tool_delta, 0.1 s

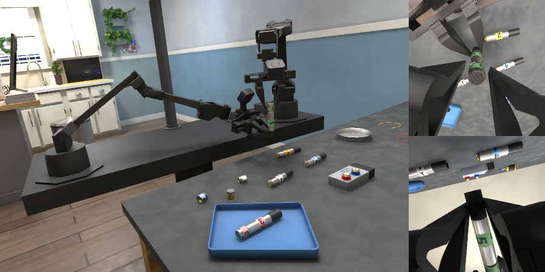R 186 271 863, 65 25 -72, 74 2 67, 19. L 190 179 862, 0 100 0, 100 0 -3, 31. Camera 370, -3 29 96, 99 10 0

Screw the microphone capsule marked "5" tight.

R500500500500500500490 L500500500500500453499
